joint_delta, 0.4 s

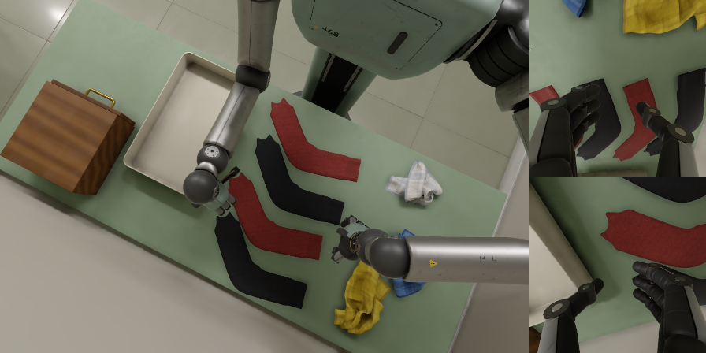R joints 12 -3 -7 101 -4 -114 -60, 513 -166 890, 0 0 -100, 33 95 0, 42, tips 0 -30 144, 23 30 146, 0 30 146, -23 30 146. L joints 93 44 -113 113 -70 -6 -33, 461 222 934, 0 0 -100, 99 -16 0, 53, tips 0 36 145, 23 -34 147, 0 -34 147, -23 -34 147. Torso joints 825. Base. Camera 508 -5 1783, -12 -6 -99, -46 89 0

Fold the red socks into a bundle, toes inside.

R489504479507514503544511t500494501i500505500m500505500r500505500 L485482503470507498659499t500500500i500500500m500500500r500500500 B500500500
